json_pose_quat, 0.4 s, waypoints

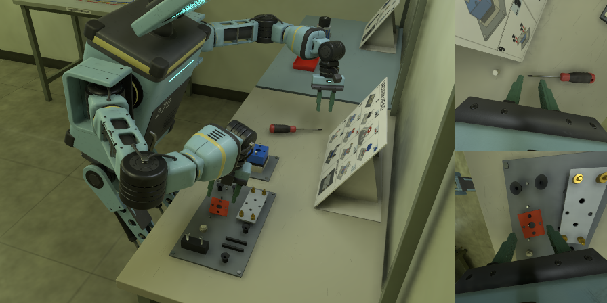R 364 -207 62, -21 -4 -98, 95 21 -22, 62. L 559 339 104, 5 -19 -98, -97 -24 0, 32. Base. Camera 694 -1068 856, -28 77 -57, 94 35 1
{"right": {"position": [0.364, -0.207, 0.062], "rotation": [0.072, -0.622, -0.776, 0.082], "gripper": 0.062}, "left": {"position": [0.559, 0.339, 0.104], "rotation": [0.060, 0.784, -0.614, 0.076], "gripper": 0.032}, "base": [0.000, 0.000, 0.000]}

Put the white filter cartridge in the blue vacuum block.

{"left": {"position": [0.637, 0.368, 0.091], "rotation": [0.063, 0.790, -0.605, 0.084]}}
